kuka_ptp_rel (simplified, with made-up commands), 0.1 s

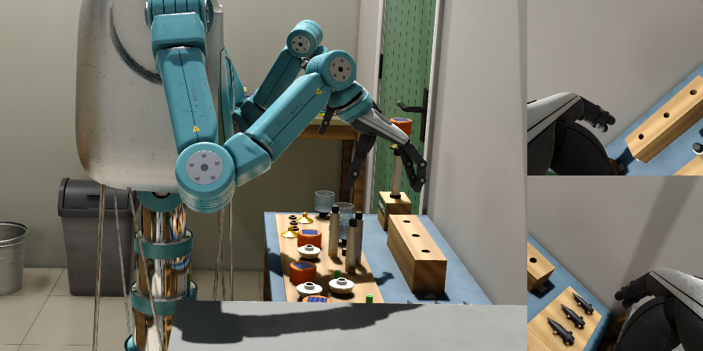R joints 9 36 -1 134 30 -96 25, 404 -297 1035, 0 0 -100, 100 0 0, 96, tips 15 -12 123, 21 106 124, 4 106 125. L joints 23 -1 -33 129 -12 -114 26, 403 80 1052, 0 0 -100, -100 0 0, 96, tips 15 12 123, 21 -106 124, 4 -106 125. Torso joints 412. Base. Camera 110 -1642 1404, 6 96 -26, 100 -5 3

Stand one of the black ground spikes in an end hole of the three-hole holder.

R: PTP_REL {A1 -0.34, A2 0.10, A3 0.33, A4 0.24, A5 0.15, A6 0.09, A7 -0.02}
L: PTP_REL {A1 -0.03, A2 -0.06, A3 -0.25, A4 0.20, A5 -0.22, A6 -0.18, A7 0.07}
SET_base({forward 10.1, left 4.5, turn_left -0.62})
